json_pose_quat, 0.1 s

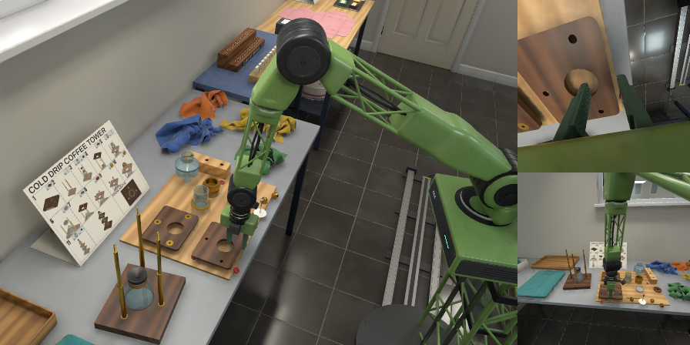R 778 69 55, 0 0 -100, -98 22 0, 42. Base. Camera 693 1087 1189, 3 -78 -63, -99 -13 10
{"arm": {"position": [0.778, 0.069, 0.055], "rotation": [0.000, 0.626, -0.780, -0.001], "gripper": 0.042}, "base": [0.000, 0.000, 0.000]}

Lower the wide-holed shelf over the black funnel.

{"arm": {"position": [0.778, 0.071, 0.033], "rotation": [0.002, 0.629, -0.777, 0.003]}}
